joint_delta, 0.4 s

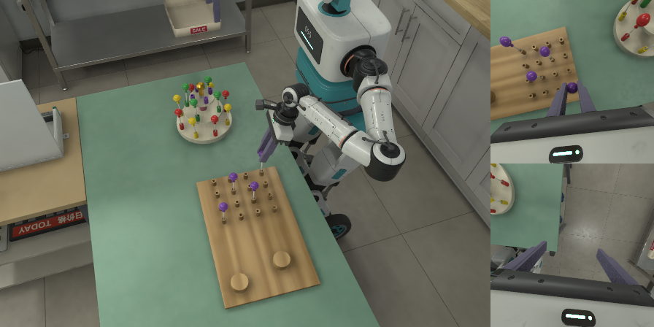R joints 114 79 -89 107 -78 112 -150, 370 -420 232, 0 0 -100, 0 -100 0, 128. L joints 84 73 -81 140 75 -84 59, 380 255 113, 34 -4 -94, -13 -99 -1, 25. Torso joints 320. Base. Camera 676 1048 1148, -18 -59 -79, -96 29 0

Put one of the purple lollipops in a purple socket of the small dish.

R470501528502495501500500 L584434548464606426511494 T503
